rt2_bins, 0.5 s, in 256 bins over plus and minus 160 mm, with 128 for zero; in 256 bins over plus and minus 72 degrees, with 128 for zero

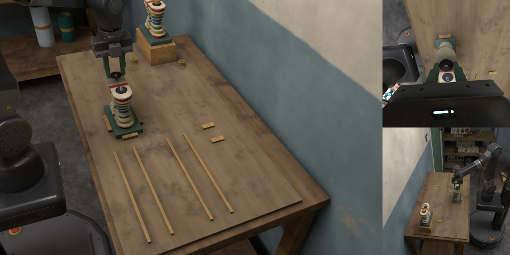R 398 120 191, 0 0 -100, 100 4 0, 35. Camera 250 -843 823, 29 69 -67, 93 -36 4

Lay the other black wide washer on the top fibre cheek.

0 128 129 124 128 128 128 203
